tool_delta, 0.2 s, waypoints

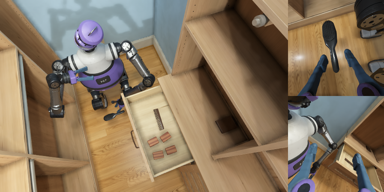R -383 957 566, 82 36 44, 55 -30 -78, 100. L -327 1692 575, -44 86 -25, -41 5 91, 48. Camera 2107, -3 92 39, 100 3 0

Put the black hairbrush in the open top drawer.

R492497503 L496500508
